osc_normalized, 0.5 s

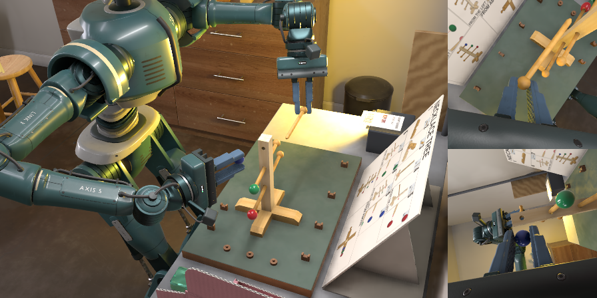R 430 -248 235, 47 88 -1, 0 -1 -100, 21. L 499 -20 244, 18 -35 -92, -92 -39 -3, 15. Base. Camera 777 -987 853, -37 72 -58, 91 41 -6

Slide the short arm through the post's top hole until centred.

[0.000, 0.000, 0.000, 0.000, 0.000, 0.000, 1.00, -0.186, -0.033, 0.014, 0.000, -0.001, 0.077, 1.00, 0.000, 0.000, 0.000]
